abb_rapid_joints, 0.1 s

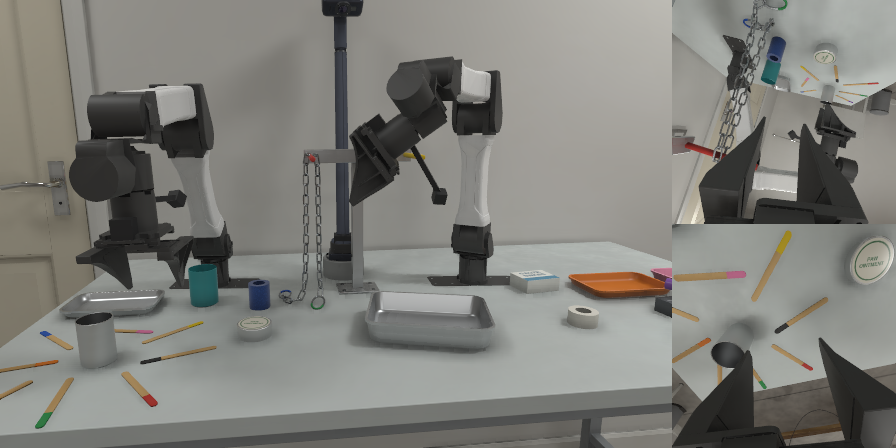R joints 1 26 73 81 89 -2, 400 -292 921, -1 2 -100, -5 100 2, 75. L joints 34 0 90 62 41 -47, 283 23 1030, -15 -80 -58, 99 -12 -10, 40. Camera 1043 -10 1131, -98 -1 -19, 0 100 -1
T_ROB_R: MoveAbsJ [1.0,25.6,73.3,81.4,88.9,-1.8], vmax, fine, tool0;
T_ROB_R: g_MoveTo 75.0;
T_ROB_L: MoveAbsJ [33.8,0.1,89.7,61.6,41.5,-46.9], vmax, fine, tool0;
T_ROB_L: g_MoveTo 40.3;

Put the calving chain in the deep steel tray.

T_ROB_L: MoveAbsJ [34.4,0.0,90.8,61.6,34.8,-51.0], vmax, fine, tool0;
